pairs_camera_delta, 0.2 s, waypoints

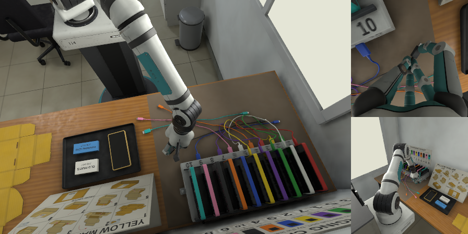R 3 115 744, -12 52 85, -46 -79 41, 0, tips 0 -7 151, 42 -13 146, 6 4 150, -4 9 151, -9 -1 151. Base. Camera 1599, -2 -39 -92

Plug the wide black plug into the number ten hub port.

position x=+1 y=+0 z=+1 rotation rx=-0.6 ry=-1.2 rz=-1.1 grip=-1 thumb thumb_x=+0 thumb_y=+14 thumb_z=-7 index index_x=-6 index_y=+2 index_z=-1 middle middle_x=-11 middle_y=-11 middle_z=-7 ring ring_x=+8 ring_y=-14 ring_z=-9 little little_x=+17 little_y=+3 little_z=-8 | base forward=+0 left=+0 turn_left=+0.0
